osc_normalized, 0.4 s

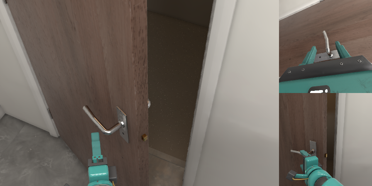R 795 156 1022, 98 -19 -5, 3 -9 100, 64. Camera 300 185 1881, 57 -18 -80, -34 -94 -3

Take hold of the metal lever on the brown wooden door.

[0.072, -0.021, 0.003, -0.005, 0.004, -0.008, -0.16]
